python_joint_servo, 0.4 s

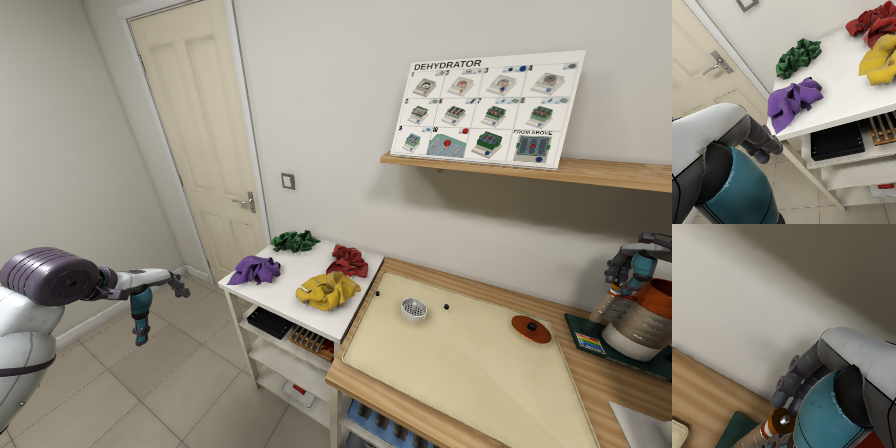R joints 65 53 -28 65 50 -74 10, 813 -656 230, -4 1 -100, 96 -26 -4, 29, tips 21 33 153, 34 82 155, 9 82 155. L joints -9 46 43 131 53 -91 15, 418 551 211, 0 0 -100, -98 -18 0, 119, tips 21 14 152, 30 -130 154, 6 -130 154. Torso joints 555. Base. Camera 135 22 684, 86 22 -47, 25 -97 0
right.servo_j([1.131, 0.917, -0.483, 1.129, 0.867, -1.291, 0.176])
right.gripper.move(0.029)
right.move_thumb(0.021, 0.033, 0.153)
right.move_index(0.034, 0.082, 0.155)
right.move_middle(0.009, 0.082, 0.155)
left.servo_j([-0.162, 0.802, 0.749, 2.291, 0.924, -1.591, 0.256])
left.gripper.move(0.119)
left.move_thumb(0.021, 0.014, 0.152)
left.move_index(0.030, -0.130, 0.154)
left.move_middle(0.006, -0.130, 0.154)
torso.move(0.555)
base.move(0.000, 0.000, 0.000)

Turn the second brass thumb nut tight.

right.servo_j([1.100, 0.933, -0.468, 1.154, 0.868, -1.253, 0.183])
right.gripper.move(0.033)
right.move_thumb(0.022, 0.031, 0.153)
right.move_index(0.034, 0.085, 0.155)
right.move_middle(0.009, 0.086, 0.155)
left.servo_j([-0.163, 0.802, 0.749, 2.293, 0.924, -1.592, 0.257])
